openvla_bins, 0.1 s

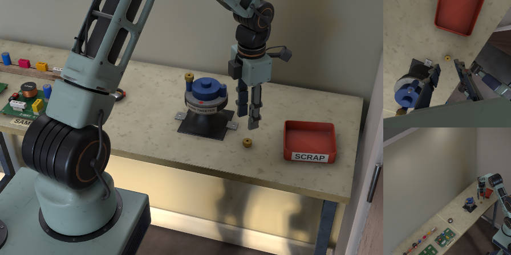R 139 -31 1338, 2 77 64, 40 58 -71, 45. Base. Camera 944, -2 -76 -64

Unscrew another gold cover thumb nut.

124 114 120 129 158 154 83 128 128 128
